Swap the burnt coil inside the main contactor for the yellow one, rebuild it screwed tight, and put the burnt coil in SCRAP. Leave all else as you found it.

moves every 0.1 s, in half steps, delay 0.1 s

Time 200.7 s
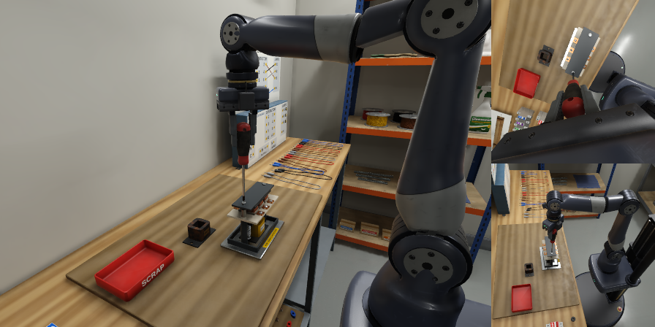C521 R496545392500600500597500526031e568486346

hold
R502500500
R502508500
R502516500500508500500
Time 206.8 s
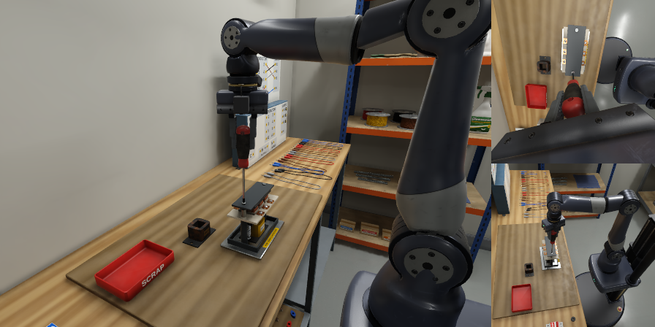C521 R497547392500600500595500470031e568486346

R500506500500616500500
R500506500500616500500
R502506502500616500500
R502504502500618500500
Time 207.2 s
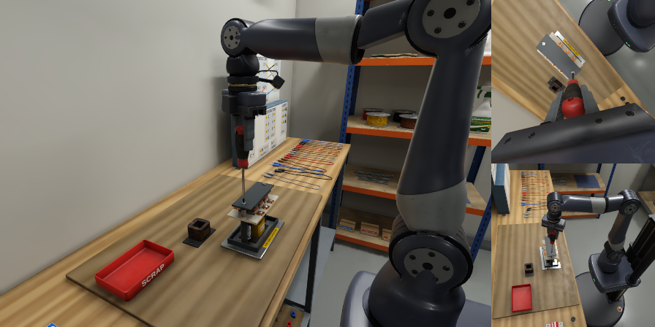C521 R497547391500600500548500412031e568486346

R500504500500614500500
R500506500500616498500
R500506500500618498500
R502506502500616500500
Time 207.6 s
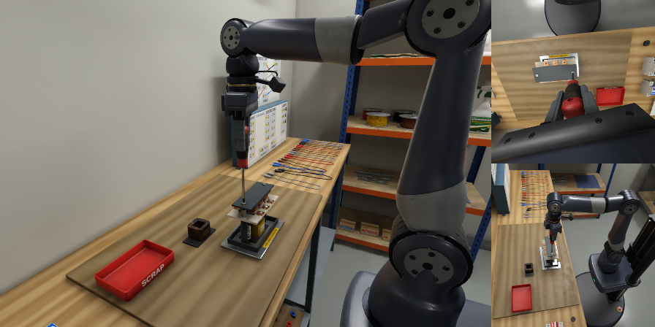C521 R496547391500600500454500411031e568486346

R502506502498618500500
R502504500498618500500
R500504500500616498500
R500506500500614498500
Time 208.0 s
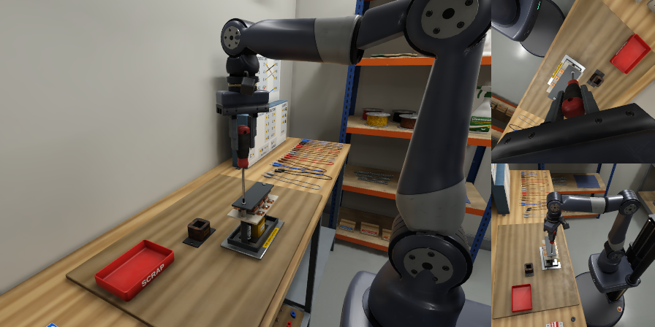C521 R496547391500600500402500479031e568486346

R502506500498616500500
R502506500498616500500
R502504500498614500500
R500504500498616500500
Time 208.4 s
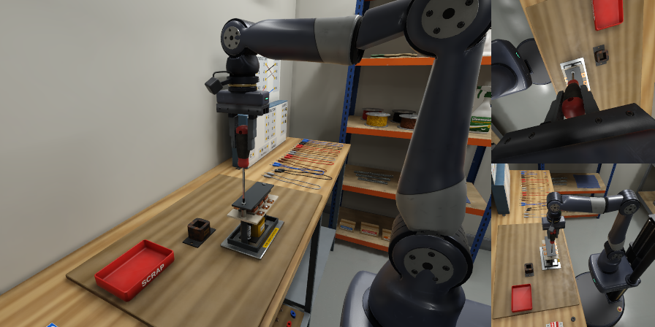C521 R496547392500600500421500561031e568486347

R500504500498616500500
R500504500500606500500
R502496500500566500500
R502488500500516500500
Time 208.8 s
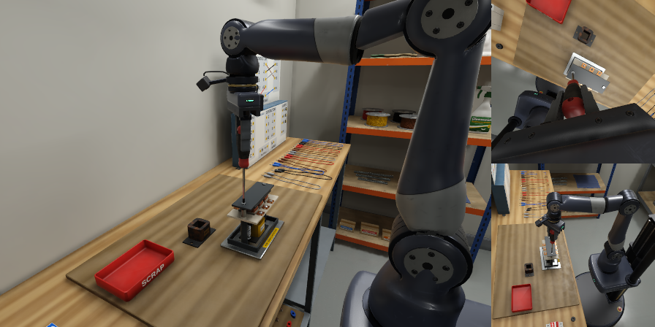C521 R496547392500600500480500598031e568486347

R500486500500458500500
R500494500500410500500
R500498500498390500500
R502500500498386500500
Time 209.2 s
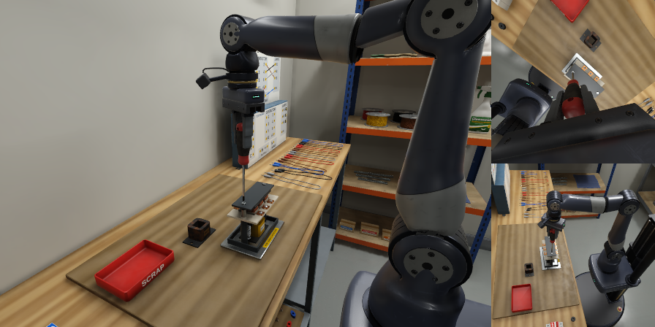C521 R496545392500600500432500574031e568486347

R502500500500384500500
R502498498500384500500
R502498498500386500500
R502500500500384500500
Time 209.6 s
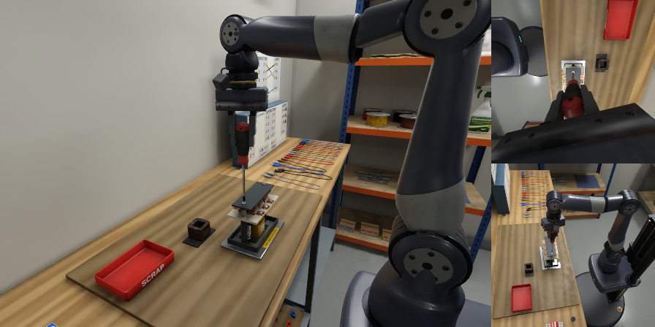C521 R496545391500600500400500496031e568486347

R502500500500384500500
R502498500500384500500
R502498500500386500500
R502500500500384500500
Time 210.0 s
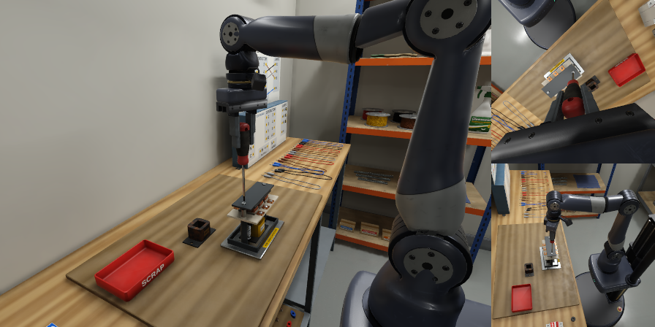C521 R496545391500600500440500420031e568486347

R502500500500384500500
R502498500500386500500
R502498500500384500500
R502498500500386500500
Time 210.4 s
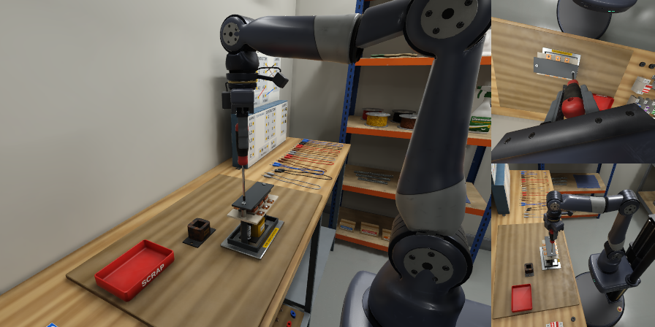C521 R497545391500600500512500401031e568486347

R500500502500384500500
R500500502500384500500
R502500500500384500500
R502498500500386500500
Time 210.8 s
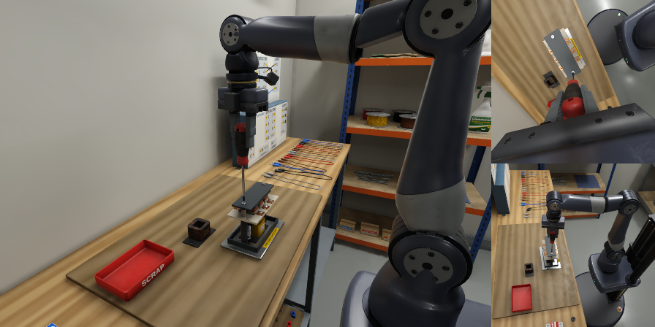C521 R496545392500600500589500455031e568486347

R502498500500386500500
R500498500500394500500
R500500500500432502500
hold
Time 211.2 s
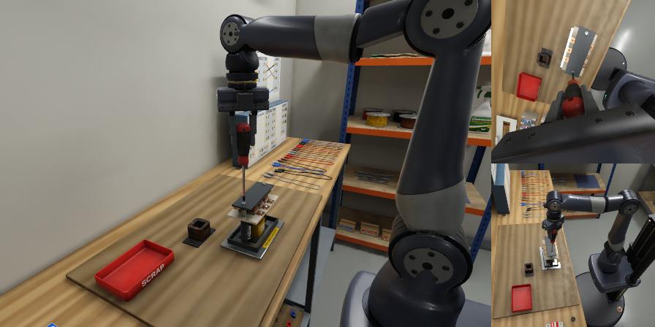C521 R496545392500600500597500524031e568486346

R502498500500496500500
hold
hold
R502508500
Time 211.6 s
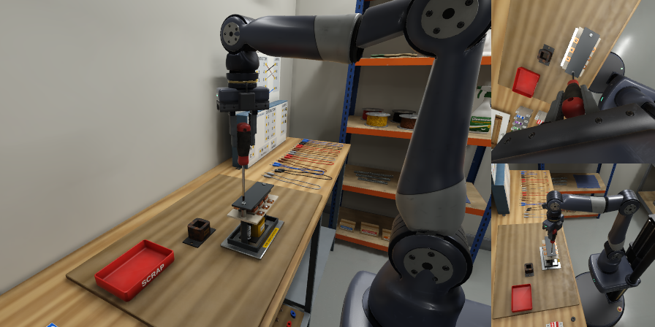C521 R496545392500600500596500526031e568486346

R502516500500508500500
R502512502500548500500
R502504500500592500500
R500504500500612500500
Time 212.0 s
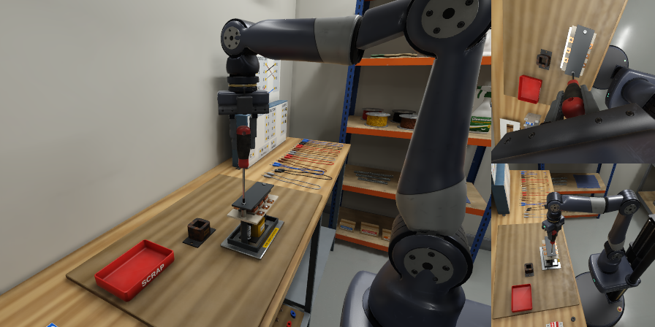C521 R497547392500600500600500492031e568486346

R500504500500616500500
R500504500500614500500
R502504500500618500500
R502504500500616500500
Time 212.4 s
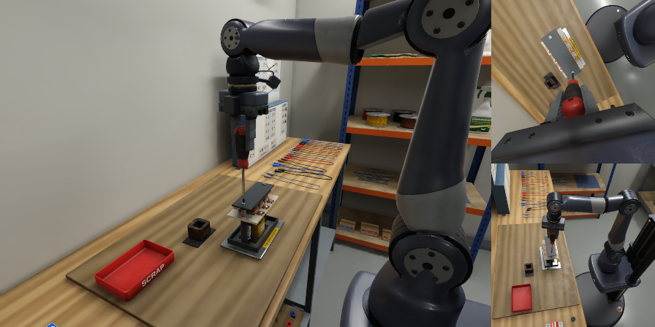C521 R496547391500600500558500419031e568486346

R502504502500618500500
R500504502500618498500
R500504500500618498500
R502504500500616500500
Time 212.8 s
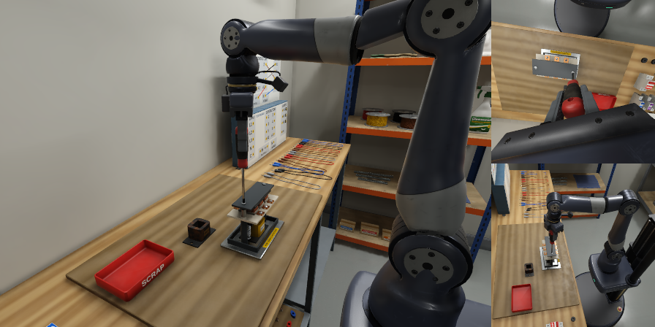C521 R496547391500600500474500403031e568486347

R502504500500616500500
R502504500498616498500
R502504500498618498500
R502504500500616500500
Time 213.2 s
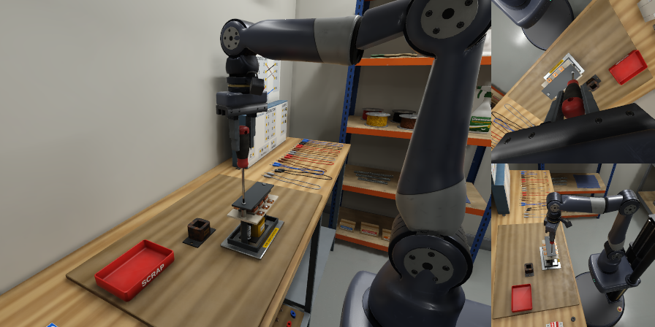C521 R496547392500600500409500458031e568486347

R502504500500616500500
R502504500498616500500
R500504500498616500500
R500504500498616500500
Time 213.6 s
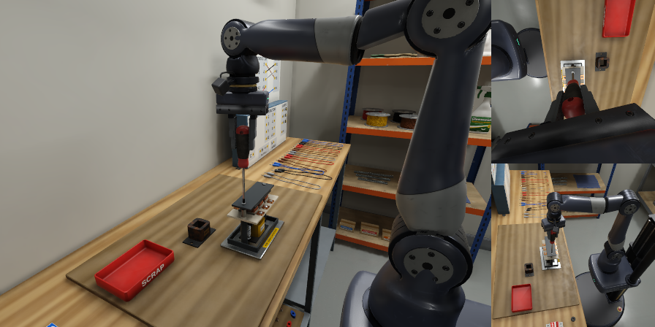C521 R496547392499600500405499532031e568486346

R500504500498616500500
R502504500498614500500
R502504500498608500500
R502496500500570500500
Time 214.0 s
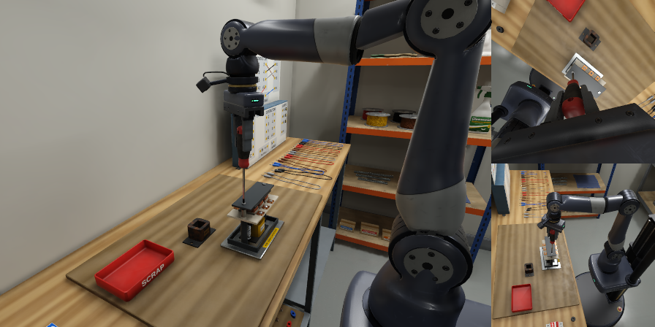C521 R496547392500600500472500596031e568486347

R500488500500516500500
R500486500500456500500
R500494500500410500500
R502498498500390500500
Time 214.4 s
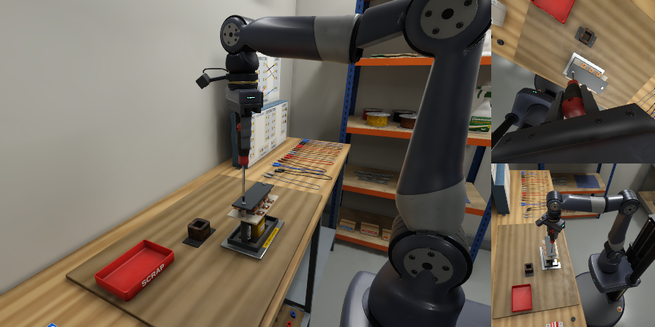C521 R496545392500600500449500586031e568486347

R502500498500386500500
R502498500500386500500
R500498500500386500500
R502500500500386500500
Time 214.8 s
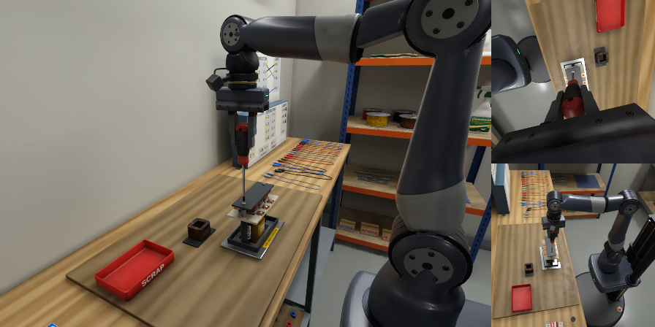C521 R496545392500600500401500517031e568486346

R502500500500384500500
R502498500500384500500
R502498500500386498500
R502500500500384498500
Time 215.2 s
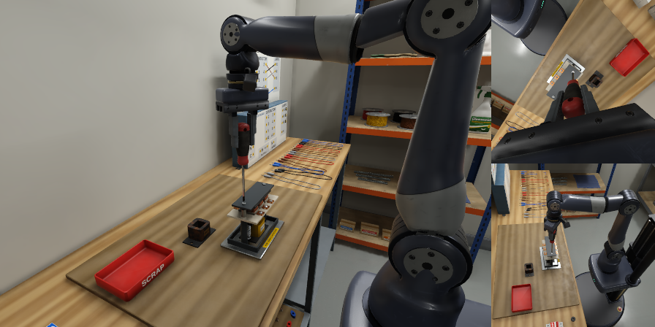C521 R496545391500600500424500435031e568486347

R502500500500386500500
R502498500500386500500
R502498500500386500500
R502500500500384500500
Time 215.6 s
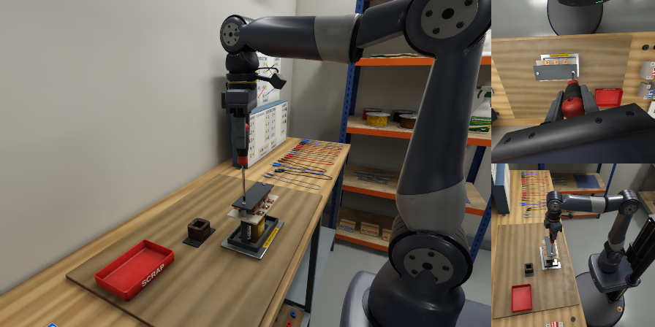C521 R496545392500600500501500400031e568486347

R502500500500386500500
R502498500500384500500
R500498502500384500500
R500498502500386500500
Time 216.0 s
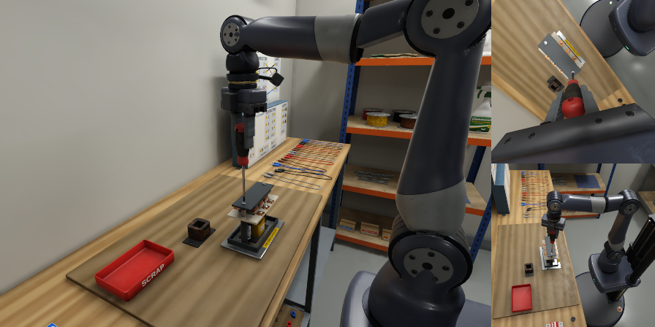C521 R496545392500600500578500437031e568486347

R502500500500386500500
R502500500500384500500
R502498500500394500500
R500498500500432500500
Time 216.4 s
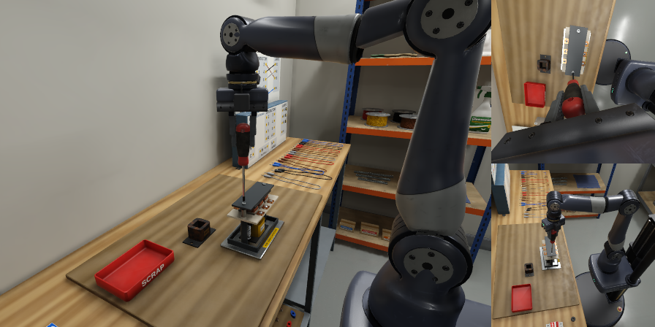C521 R496545392500600500599500516031e568486347

hold
R502500500500496500500
hold
hold
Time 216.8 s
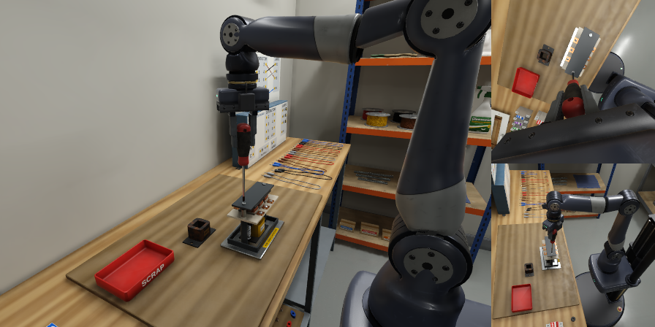C521 R496545392500600500596500526031e568486346

R500508500
R500516500500508502500
R502512500500548502500
R502504500500592500500
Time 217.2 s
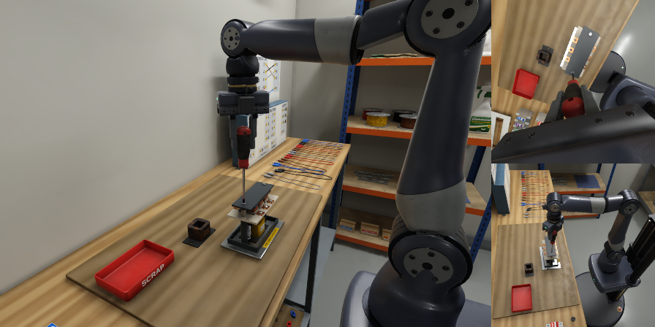C521 R497547392500600500599500511031e568486346

R500504500500612500500
R500504500500614500500
R502504500500614500500
R502504500500618500500
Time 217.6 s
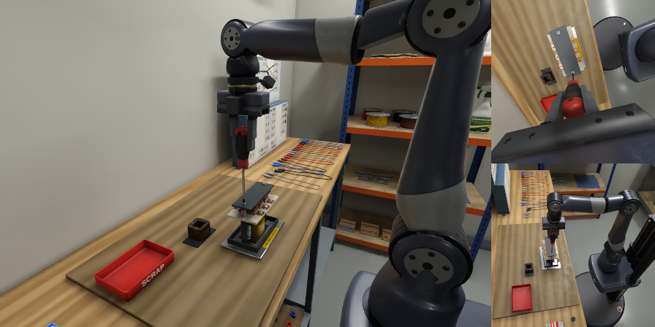C521 R497547391500600500574500432031e568486346

R502504500500616500500
R500504500500618500500
R500504502500616498500
R500504502498616498500
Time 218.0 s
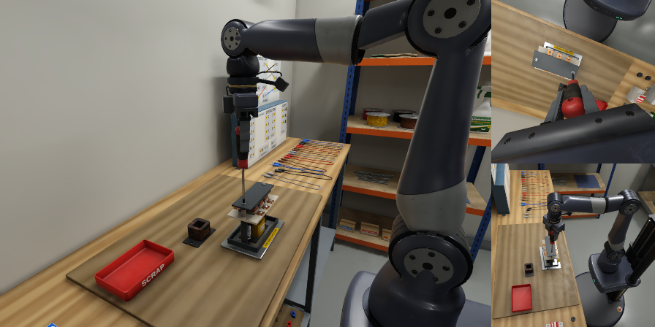C521 R496547391500600500495500400031e568486346

R502504500500616500500
R502504500500616500500
R502504500500614500500
R502504500500618500500
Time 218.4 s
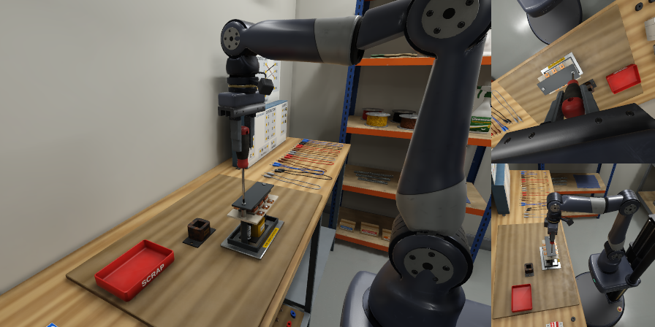C521 R496547391500600500421500438031e568486346

R502504500500618500500
R500504500498616498500
R500504502498618498500
R502504500498616500500
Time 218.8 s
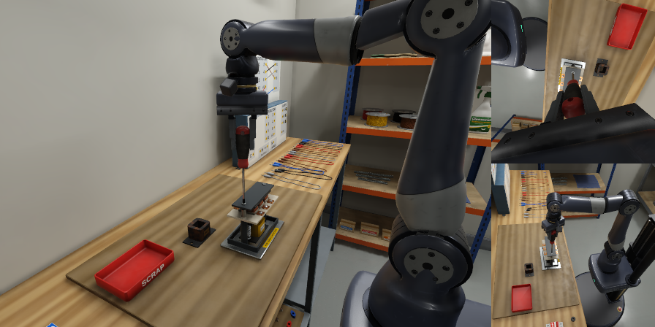C521 R496547392500600500402500522031e568486347

R502504500500616500500
R502504500500618500500
R502504500498618500500
R502504500498608500500
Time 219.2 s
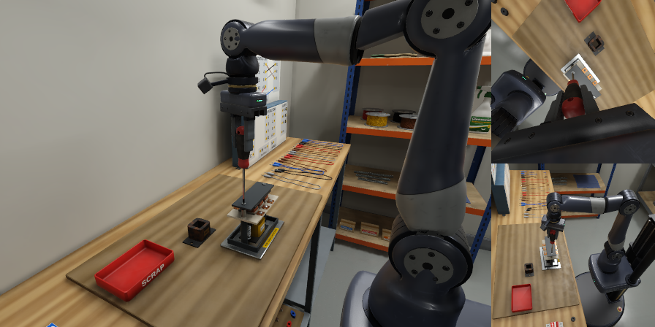C521 R496547392500600500453500588031e568486347

R500500500500570500500
R500498500500470500500
hold
hold
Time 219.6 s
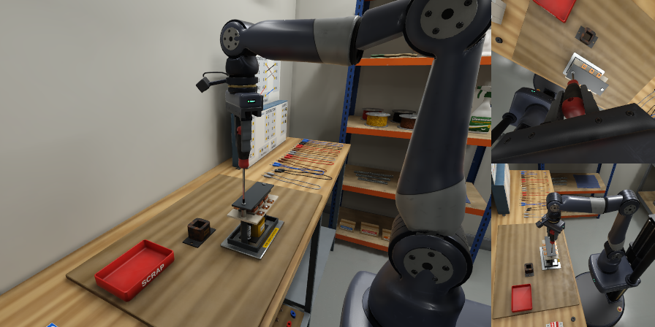C521 R496547392500600500459500591031e568486347

hold
hold
R502502500500504500500
R502504500500512500500
R500504500500524500500
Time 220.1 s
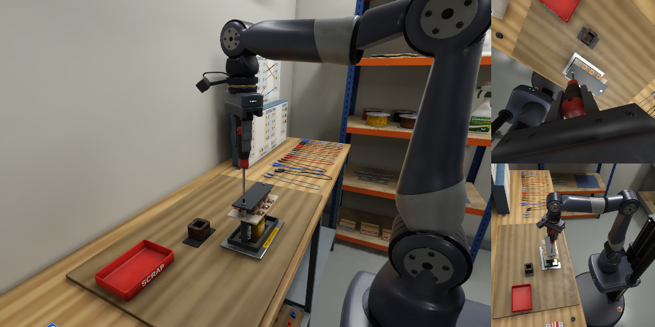C521 R496547392500600500462500593031e568486347

R500504502500534500500
R502504502500536500500
R502504500500538502500
R500500500500496500500
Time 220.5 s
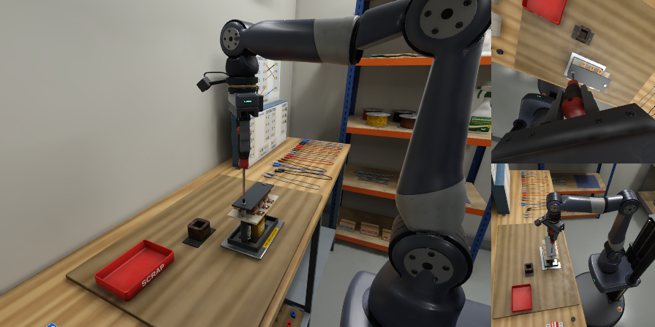C521 R496547392500600500482500598031e568486347

hold
hold
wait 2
R502500500500490500500
R502496500500480500500
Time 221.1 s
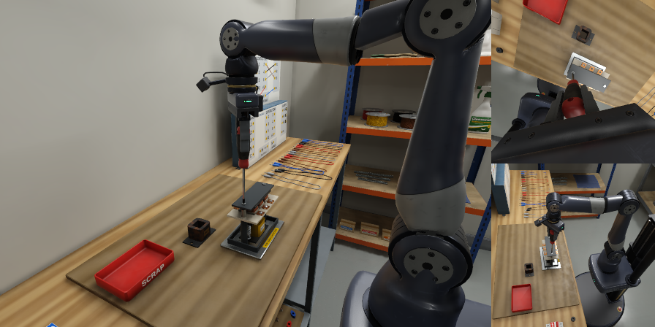C521 R496547392500600500476500597031e568486347

R502484500500486500500
R502470502500494500500
R507460507500486500500
R514456513500470502500
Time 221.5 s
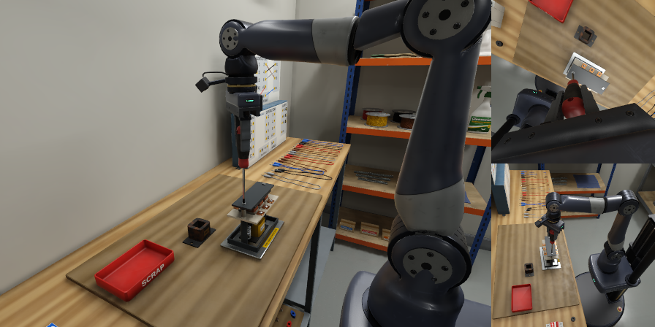C521 R496547392501600500469500595031e567486347

R526464529499440504500
R539472545500412502500
R549464559502398498500
R550476565504392499500
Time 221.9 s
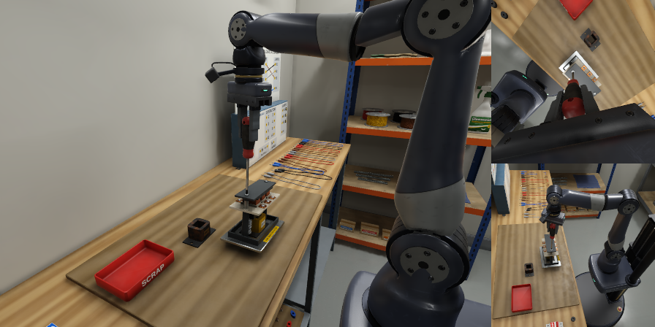C521 R501542398499600498433500574032e569486347

R548514563500390498500
R549518561500390498500
R549506561500388498500
R549502561500390500500
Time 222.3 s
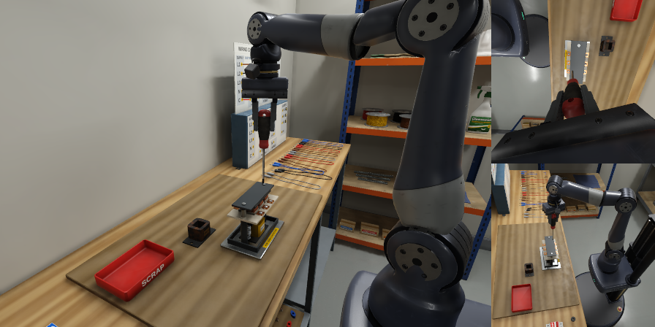C521 R513541414500600500400500491031e569486351

R549518561496388497500
R551538559491388490500
R553558560489388482500
R555576560488388476500
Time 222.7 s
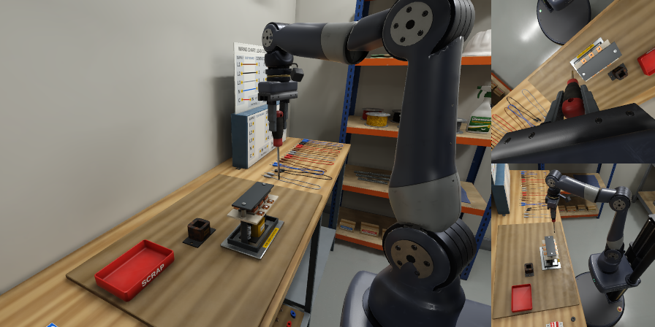C521 R523547427506600496441500419031e566488360

R556586564493388470500
R555586568499388469500
R554584568505388470500
R551584571511388471500
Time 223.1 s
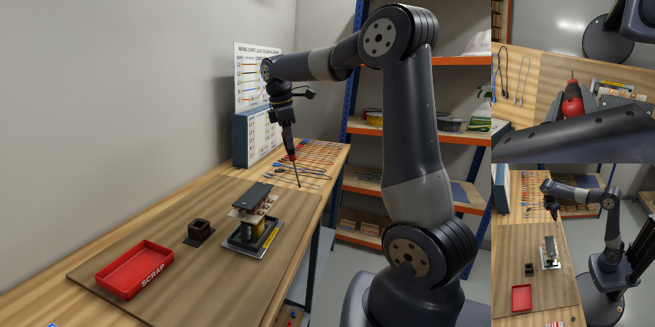C521 R535565442527596506521500402031e562491368

R545578568515396474500
R536566561517408481500
R525550543516430489500
R514536527512452492500
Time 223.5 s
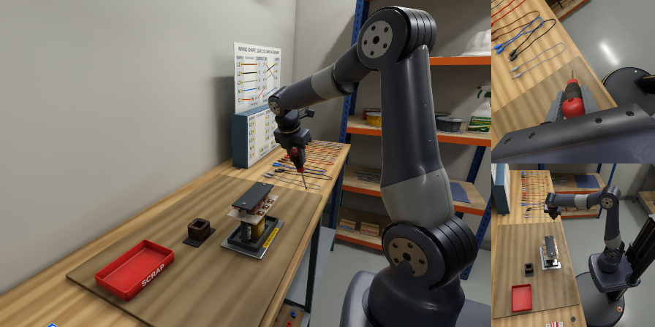C521 R544582456527589537581500441031e564491368

R506524513507474495500
R500520502
R493522483495498503500
R482528464484500510500
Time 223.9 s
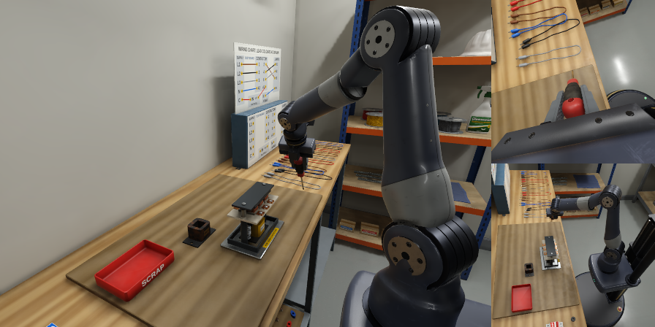C521 R545588458523587544589500455031e564491369

R473548445469500517500
R467570434456500523500
R468586436451500524500
R473594445451500524500
